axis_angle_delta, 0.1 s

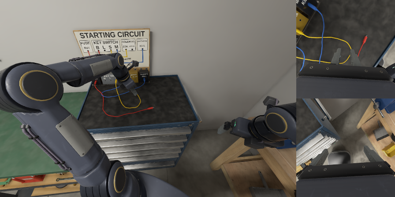R 376 -176 148, 34 0 -94, 0 -100 0, 110. L 472 328 103, 30 -18 -94, -52 -86 0, 28. Base. Head 25 45. Camera 45 35 559, 64 30 -71, 43 -90 0

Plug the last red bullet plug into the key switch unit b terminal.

left position: 0.0 -5.4 -0.9; rotation: -0.02 0.05 -1.00 9.5
base: 0.0 0.0 0.0
